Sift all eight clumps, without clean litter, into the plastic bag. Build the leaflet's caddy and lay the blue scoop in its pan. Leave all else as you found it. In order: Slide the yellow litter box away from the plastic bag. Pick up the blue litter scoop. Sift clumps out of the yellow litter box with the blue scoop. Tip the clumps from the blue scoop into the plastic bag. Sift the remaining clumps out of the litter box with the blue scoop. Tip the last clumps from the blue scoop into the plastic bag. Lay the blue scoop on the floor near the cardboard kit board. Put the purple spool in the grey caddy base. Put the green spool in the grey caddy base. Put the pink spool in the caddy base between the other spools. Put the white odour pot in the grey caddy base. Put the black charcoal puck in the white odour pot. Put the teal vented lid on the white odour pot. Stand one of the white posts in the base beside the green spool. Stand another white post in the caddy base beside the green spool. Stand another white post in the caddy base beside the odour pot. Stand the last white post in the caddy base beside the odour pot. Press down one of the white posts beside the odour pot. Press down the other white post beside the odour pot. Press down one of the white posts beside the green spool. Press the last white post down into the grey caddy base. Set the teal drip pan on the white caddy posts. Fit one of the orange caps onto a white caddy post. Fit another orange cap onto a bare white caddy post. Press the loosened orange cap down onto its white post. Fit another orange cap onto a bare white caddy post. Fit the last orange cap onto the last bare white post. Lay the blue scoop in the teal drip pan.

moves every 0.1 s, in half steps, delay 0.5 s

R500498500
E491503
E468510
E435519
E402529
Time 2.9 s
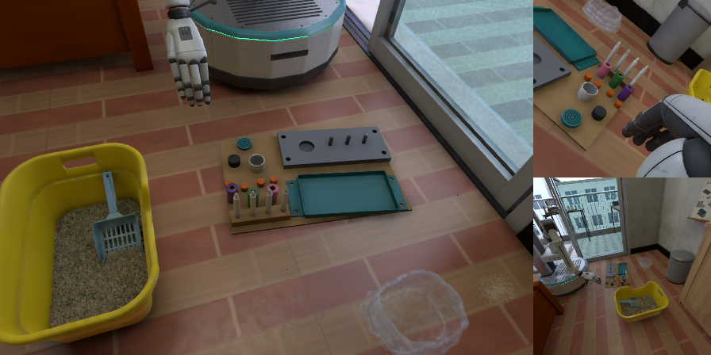C552 R453677485500600500530500405137t521485675i530648677m506649678r482650673l460647646e453512529

E377536
E366539
E369539
E386534
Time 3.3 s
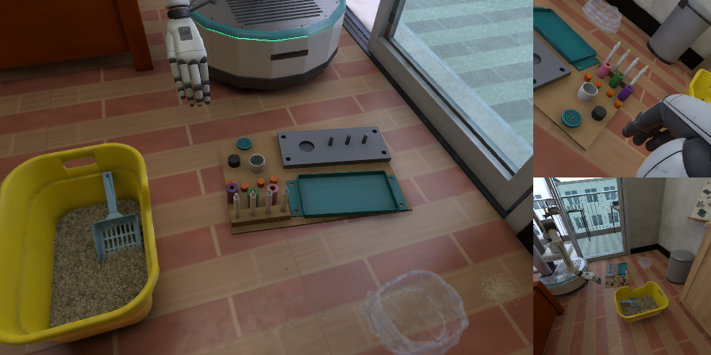C552 R453677485500600500530500405137t521485675i530648677m506649678r482650673l460647646e453512529

E416525
hold
hold
hold
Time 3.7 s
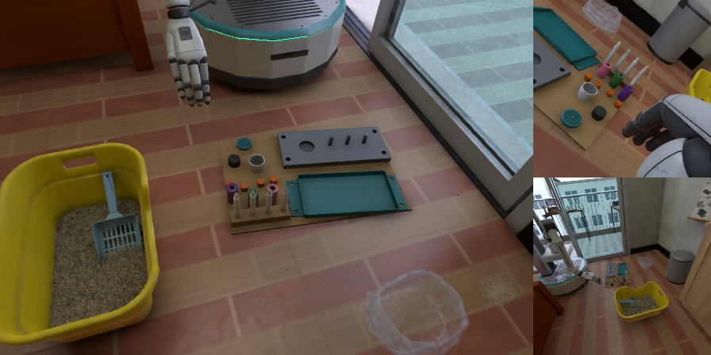C552 R453677485500600500530500405137t521485675i530648677m506649678r482650673l460647646e453512529

hold
hold
hold
hold
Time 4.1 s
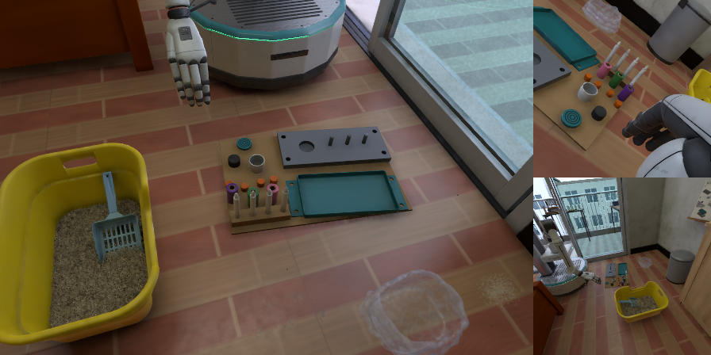C552 R453677485500600500530500405137t521485675i530648677m506649678r482650673l460647646e453512529

hold
Ri501500500r500495501
Ri502500500m501500500r500467498l502482507
Ri503500500m502500500r502419471l506440504
Rm503500500r503417436l510412472
Rr503448427l508431436
Rr501486451l503469439
Ri501500500r501499482l501497468
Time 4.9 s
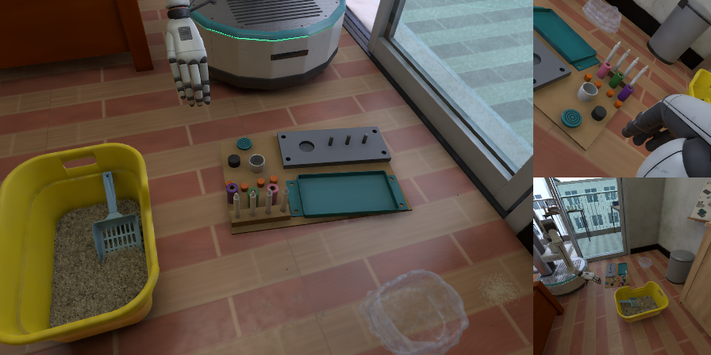C552 R453677485500600500530500405137t521485675i530648677m506649678r482646673l460647646e453512529

Rr500501496l500503492
Rt502509501i497500499m497487500r500497503l503499504
Rt503513502i497487503m497483501r500501508l501502507
Rt503515502i499483504m496483501l501502507
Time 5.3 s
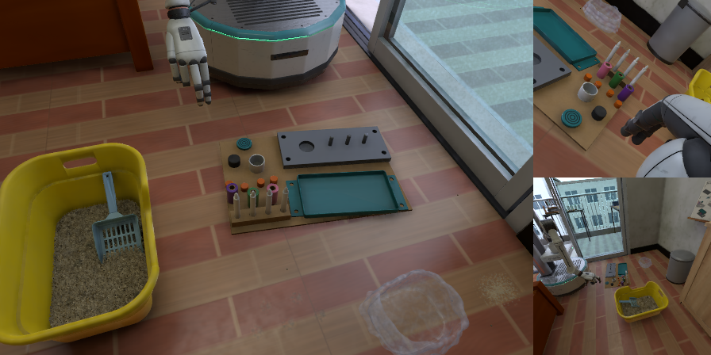C552 R453677485500600500530500404137t521484675i533648677m508649678r485558614l469557621e453512529

Rt503520501i503483504m497491504r500501507l500502507
Rt503521499i503483502m498492503r500499505l501500505
Rt502515499i501483501m499491502r500498504l501499504
Ri499483501m500488501r500498504l501499504
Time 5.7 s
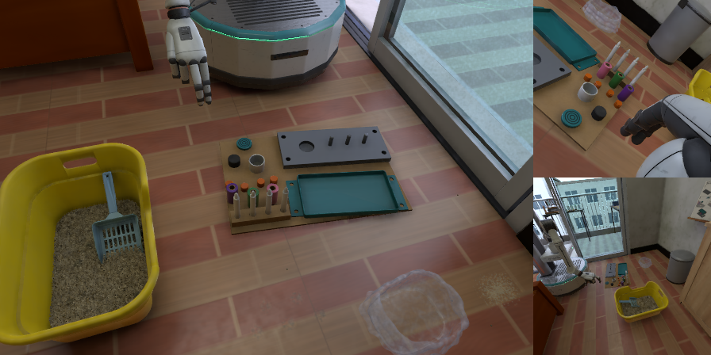C552 R453677485500600500530500405137t522486676i533648677m508647678r486557596l470555589e453512529

Ri499487501m500488501r500498504l501499504
Rt500501500i499488500m501488501r500498504l501500504
Ri499487499m501488500r500498504l501500504
Ri499486499m501488499r500499504l501500504
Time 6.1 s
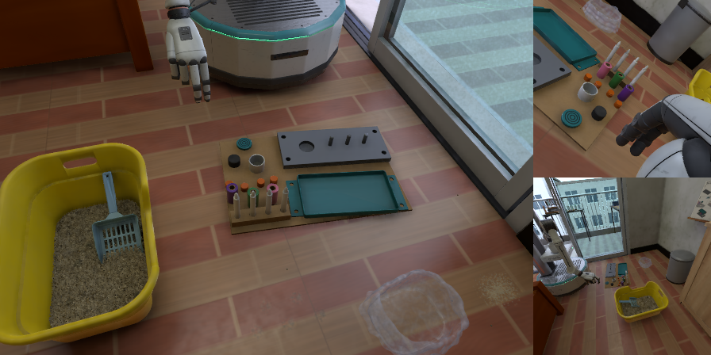C552 R453677485500600500530500405091t527514677i534624681m504627682r486556607l471556599e453512529

Ri499488499m500487499r500499504l501500504
Ri499489499m500488499r500499504l501500504
Ri499488498m500488499r500499504l501500504 B502500498
Ri499488498m501488498r500499504l501500504 B509498489
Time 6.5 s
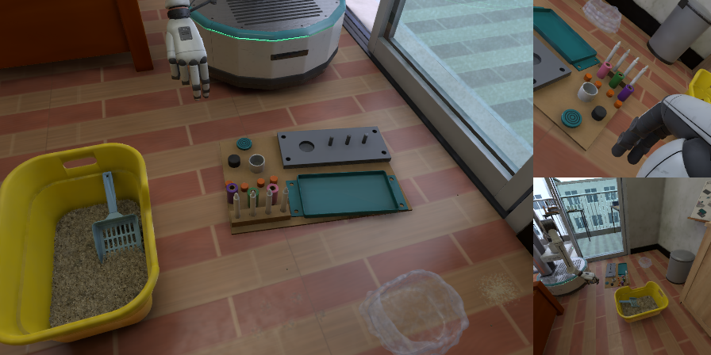C552 R453677485500600500530500405073t527517677i533608682m504614683r486554612l471554603e453512529

Ri499489497m501488497r500499504l501500504 B522494475
Ri499493498m501488497r500499504l501500504 B536489460
Rr500499504l501500504 B547486447
Rr500499504l501500504 B554483438
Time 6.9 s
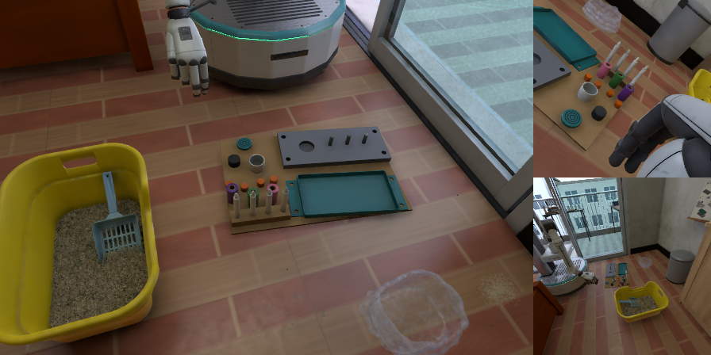C552 R453677485500600500530500405057t527517677i531592681m504598682r486553618l471554608e453512529

Rr500499504l501500504 B557482435
Rr500500505l501501504 B556482434
Rr500500505l500501504 B553484437
Rr500500505l500501504 B545486447
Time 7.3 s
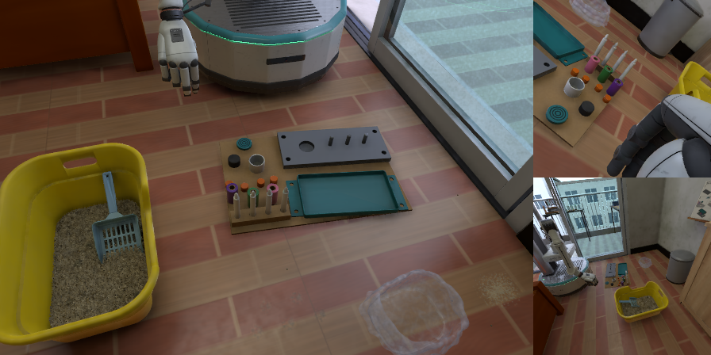C552 R443677478500600500521500402041t527517677i530578678m506581678r486552624l472554614e445512521

Rr500500505l500501504 B535490459
Rr500500505l500501504 B523493472
Rr500501505l500501504 B510497489
Rr500501505l500501504
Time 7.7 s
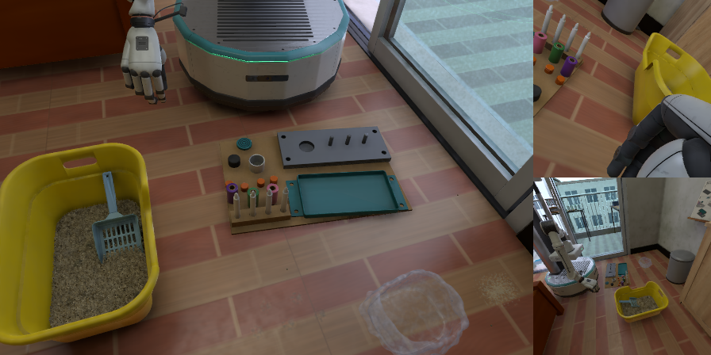C552 R419677467500600500501500400040t527518677i530577678m506579678r486552631l472554619e429512509

Rr500501505l500501504
Rr500501505l500501504
Rr500501505l500501504
Rr500501505l500501504
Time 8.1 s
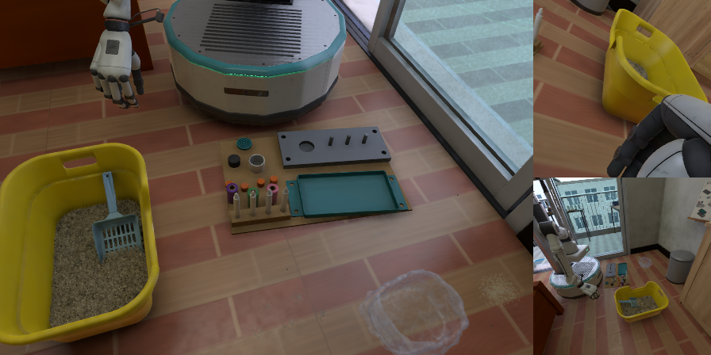C552 R405677463500600500490500400040t527518677i530577678m506579678r486552638l472555624e422512504

Rr500502505l499501504
Rr500502505l499502504
Rt500499500r499502505l499502504
Rr499502504l499502504
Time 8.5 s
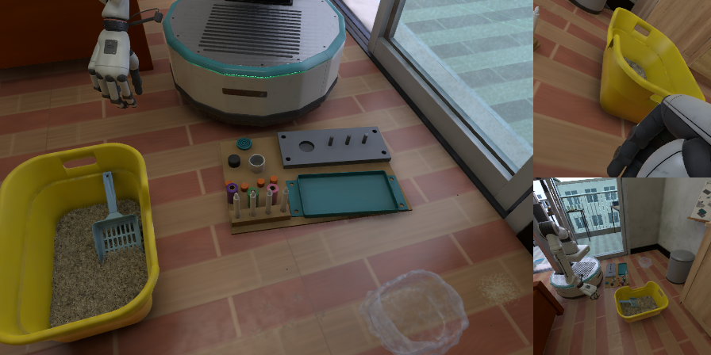C552 R405677463500600500491500400040t527517677i530577678m506579678r486553644l472556629e422512504

R500500500l499502504
R500508500l500502504e500510500
R500522500l500502504e500524500
R502538501l499503504e500538500
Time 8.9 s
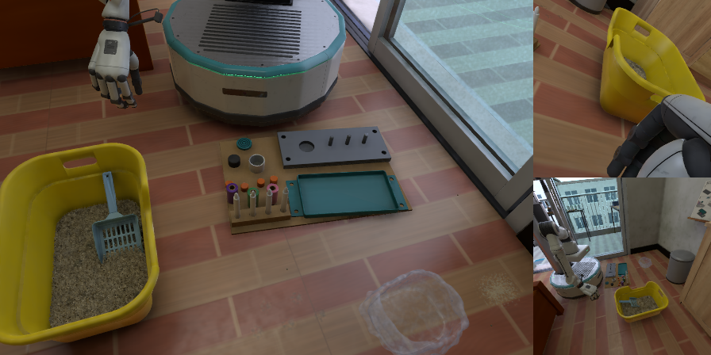C552 R405677463500600500491500400040t527518677i530577678m506579678r486555650l471558634e422512504

R502550501e498550499
R500554500e496554499
R500546500e498546499
R500538500e500540500
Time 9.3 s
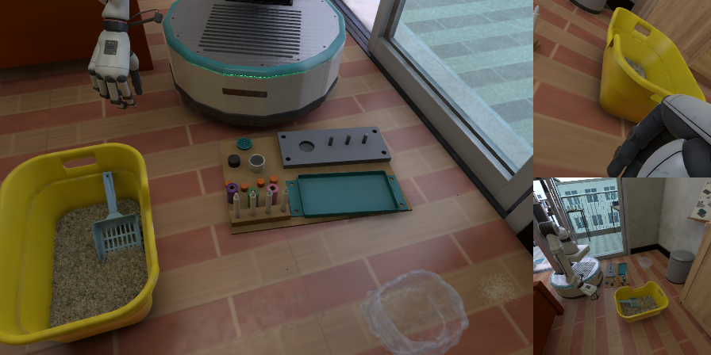C552 R405679463500600500491500400040t527517677i530577678m506579678r485557654l469561640e422514504

R500536500e502536501
R500532500e504534501
R500522500e506524502
R500508500
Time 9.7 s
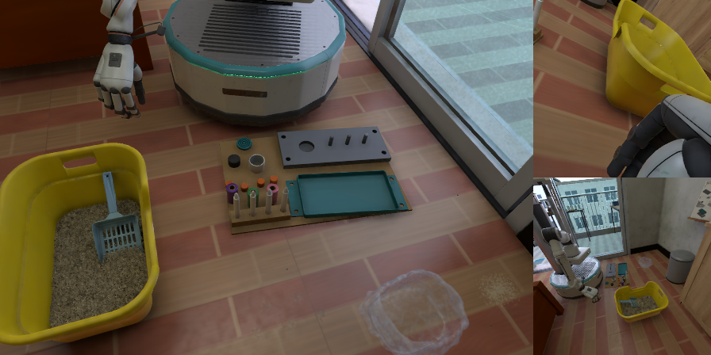C552 R405689463500600500491500400040t527517677i530577678m506579678r485558654l468563643e421523504

hold
hold
hold
hold
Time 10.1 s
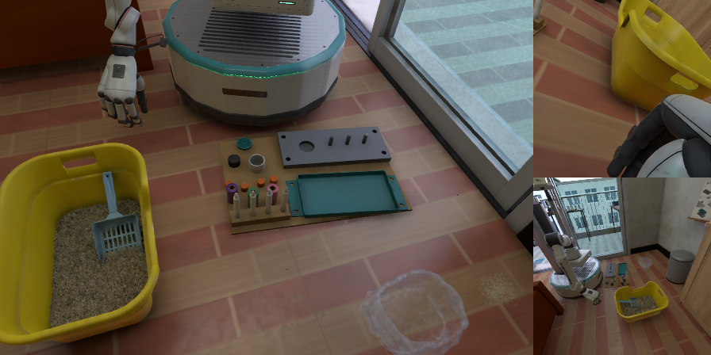C552 R405698463500600500491500400040t527517677i530577678m506579678r485558654l468563643e422533504

E503500
E522500
E552500
E586500
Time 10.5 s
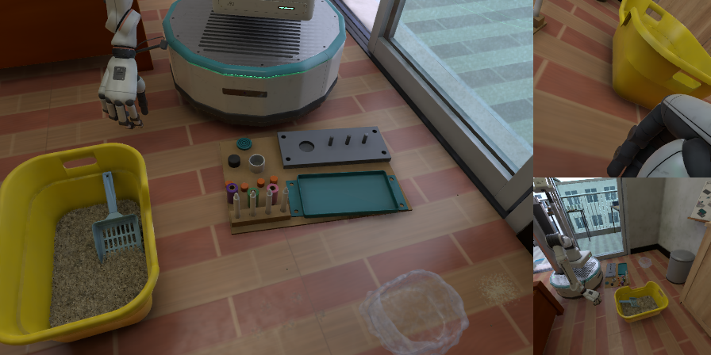C552 R405698463500600500491500400040t527517677i530577678m506579678r485558654l468563643e422533504

E613500
E628500
E628500
E612500
E581500
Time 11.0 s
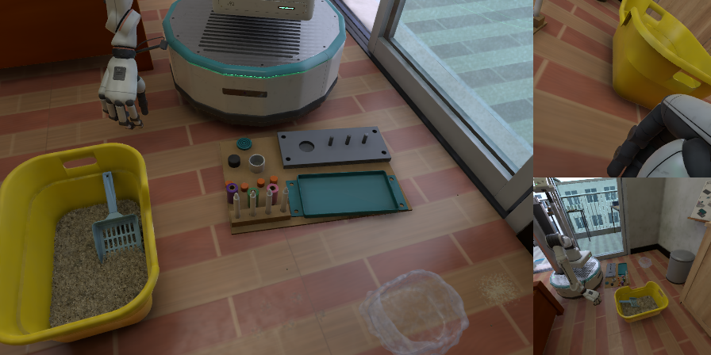C552 R405698463500600500491500400040t527517677i530577678m506579678r485558654l468563643e422533504

E547500
hold
hold
hold
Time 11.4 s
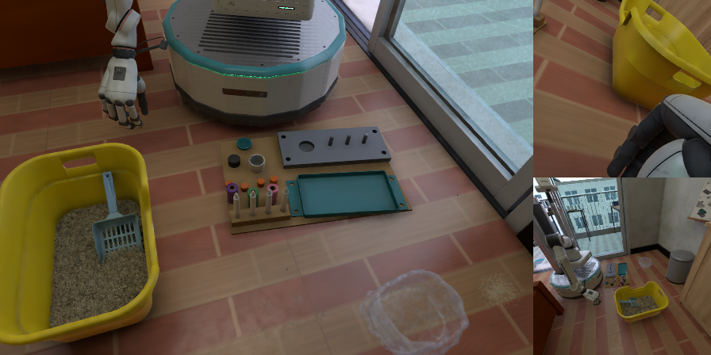C552 R405698463500600500491500400040t527517677i530577678m506579678r485558654l468563643e422533504

hold
hold
hold
R500484494501506504500
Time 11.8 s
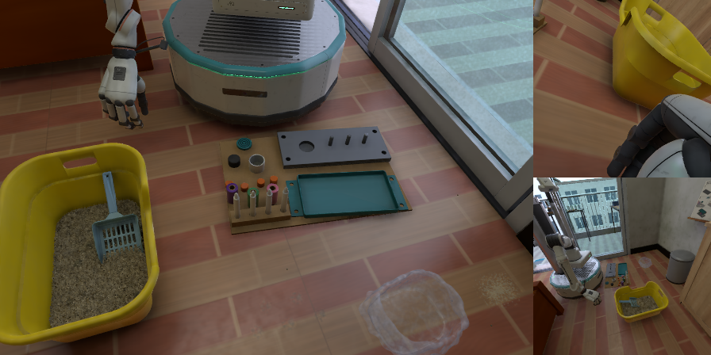C552 R405698463500600500491500400040t527517677i530577678m506579678r485558654l468563643e422533504

R499464485504512509500
R497442475506520515500
R497428469506526517500
R496420467507528519500
R496416465508528521500
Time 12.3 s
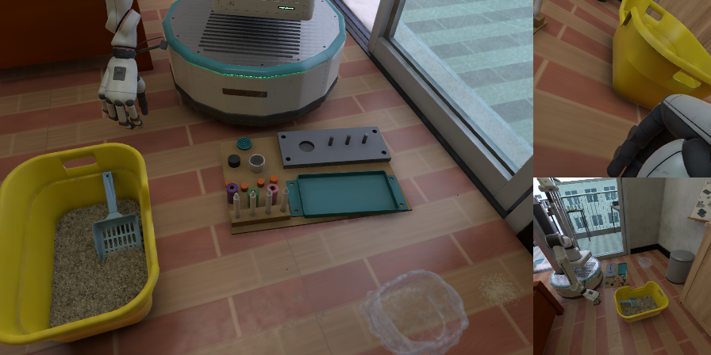C552 R405698463500600500490500401040t527517677i530577678m506579678r485558654l468563643e422533504

R496418467506526517500
R496420465506526515500
R494426462504526516500
R491442452501526515500
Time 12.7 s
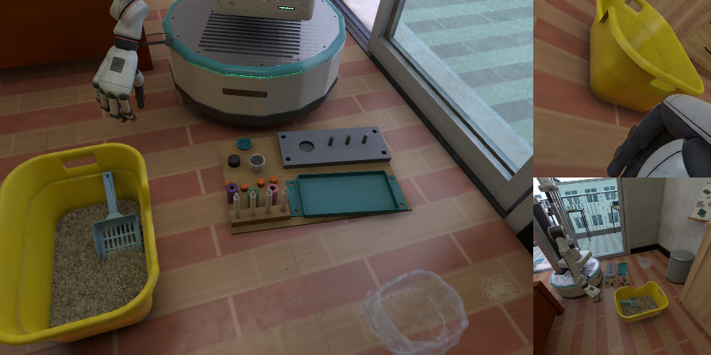C552 R403683457488599506471502404040t527517677i530577678m506579678r485558654l468563643e435517498

R490454444500526511500
R485468431500526511500
R481482420500524511500
R481494415500524511500
